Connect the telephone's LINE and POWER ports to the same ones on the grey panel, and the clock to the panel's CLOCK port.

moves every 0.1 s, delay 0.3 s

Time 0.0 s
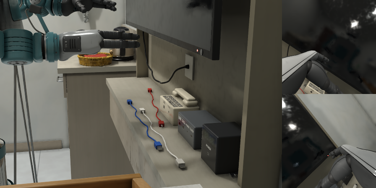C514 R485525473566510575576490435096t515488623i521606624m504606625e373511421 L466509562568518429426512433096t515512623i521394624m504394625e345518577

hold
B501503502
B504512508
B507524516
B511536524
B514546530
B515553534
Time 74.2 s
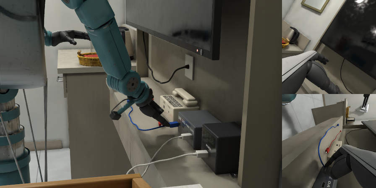C514 R518591519570571504492502600000t515537623i517553625m507544565e465493465 L439545649585518451449512415096t515512623i521394624m504394625e317549631

R517497501t502520492i503481491
R520496501
R519497500500500498500
R519497500500500497500
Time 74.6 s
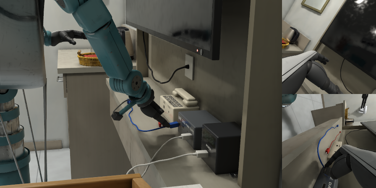C514 R519592520569573506490501599000t515536624i517551624m507545564e463496465 L439544649585518451449512415096t515512623i521394624m504394625e317549631

hold
R503502500500500500500
hold
hold
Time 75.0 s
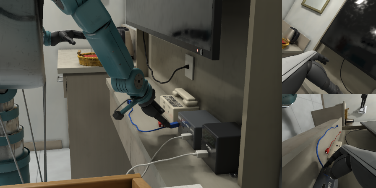C514 R519592520568573507489501599000t516536624i518550624m507545563e463496465 L438544649585518451449512415096t515512623i521394624m504394625e317549631

hold
hold
R505501500500500500500
R503500500
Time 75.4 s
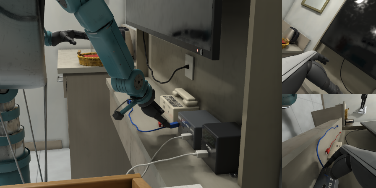C514 R519592520568573507489501599000t515536624i518550624m507545563e464495465 L439544649585518451449512415096t515512623i521394624m504394625e318549631

hold
R502500500
R501499500
R500499500
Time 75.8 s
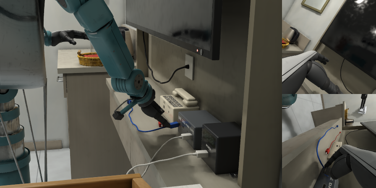C514 R519592520567574507489501599000t514536624i518550624m507545563e464495465 L439545649585518451449512415096t515512623i521394624m504394625e318549631

R500499500
R501499500
R501498501t503519493i503483492
R501497502
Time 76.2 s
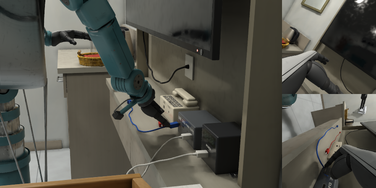C514 R518592520568573507489501599000t514536624i518550624m507545563e465493466 L439545649585518451449512415096t515512623i521394624m504394625e318549631

R502497503t503518494i503484493
R503497503
R504497503
hold
